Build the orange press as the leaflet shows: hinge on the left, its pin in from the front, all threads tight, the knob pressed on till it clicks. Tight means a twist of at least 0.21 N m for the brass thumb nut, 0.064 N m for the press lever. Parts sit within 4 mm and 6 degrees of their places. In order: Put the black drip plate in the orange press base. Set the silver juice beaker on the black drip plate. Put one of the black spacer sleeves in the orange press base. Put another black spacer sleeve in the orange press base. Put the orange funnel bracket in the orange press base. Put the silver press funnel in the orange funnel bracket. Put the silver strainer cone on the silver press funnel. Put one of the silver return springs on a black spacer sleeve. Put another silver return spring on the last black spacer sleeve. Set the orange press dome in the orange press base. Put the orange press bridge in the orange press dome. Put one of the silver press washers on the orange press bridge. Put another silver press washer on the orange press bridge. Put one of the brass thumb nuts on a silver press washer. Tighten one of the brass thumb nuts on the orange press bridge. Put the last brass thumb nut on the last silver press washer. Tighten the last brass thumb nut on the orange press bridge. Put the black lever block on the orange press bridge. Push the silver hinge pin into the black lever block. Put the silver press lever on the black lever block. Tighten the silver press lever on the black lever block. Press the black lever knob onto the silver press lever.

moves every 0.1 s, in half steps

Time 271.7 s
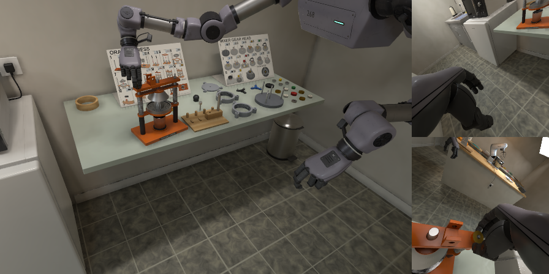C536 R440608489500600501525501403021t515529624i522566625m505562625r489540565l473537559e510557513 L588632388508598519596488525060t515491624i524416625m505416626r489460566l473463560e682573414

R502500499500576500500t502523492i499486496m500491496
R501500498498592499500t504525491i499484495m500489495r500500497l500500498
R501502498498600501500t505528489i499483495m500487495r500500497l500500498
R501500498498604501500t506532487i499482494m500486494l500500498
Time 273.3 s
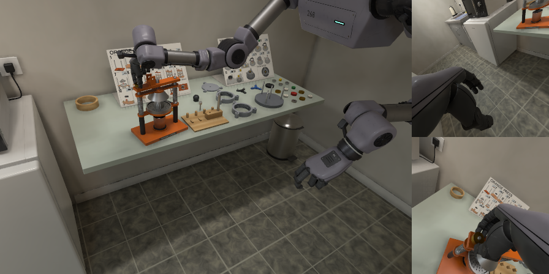C536 R441608489499600499464500593018t510529624i522563625m505561624r488543555l472540551e529572486 L588632388508598519596488525060t515491624i524416625m505416626r489460566l473463560e682573414

R494498498502518499500
Rt514535485m500487494
hold
R494498500500512500500
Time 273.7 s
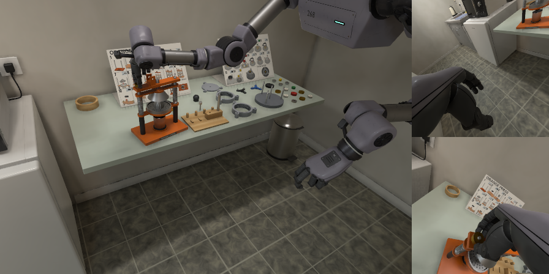C536 R441608489500600500468500595018t511529624i522563625m505561624r488543555l472540551e528570485 L588632388508598519596487525060t515491624i524416625m505416626r489460566l473463560e682573414

R494498500500548500500
R494498500500570500500
R494498500500548500500t514535484m500488494
hold
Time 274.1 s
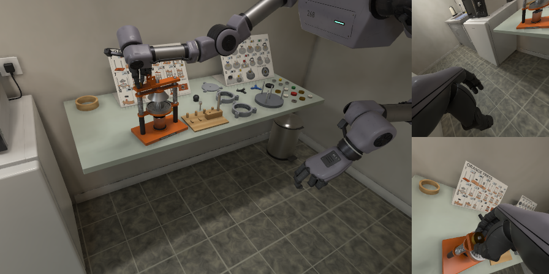C536 R441608489500600500502500600018t510529624i522563625m505562624r488543555l472540551e520560483 L588632388508598519596487525060t515491624i524416625m505416626r489460566l473463560e682573414

hold
hold
Rt511523492i499489496m500491496
R494498500500498500500t503506499i500497499m500498499
Rt500499500i500501500m500501500
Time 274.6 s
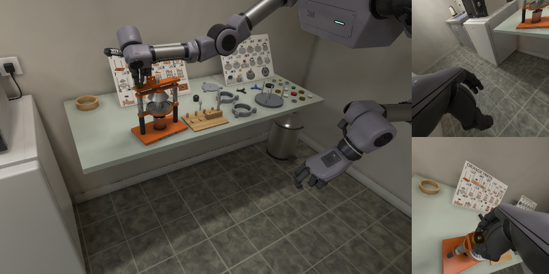C536 R440608489500600500501500600020t510528624i522564625m505563624r488543555l472540551e519560483 L588632388508598519596487525060t515491624i524416625m505416626r489460566l473463560e682573414

R494498500500498500500
R496498501t501500500i500501500
R498498499501490498500t501500500i500501500m500500499
R498500499501460498500t502498500i500504500m500503500
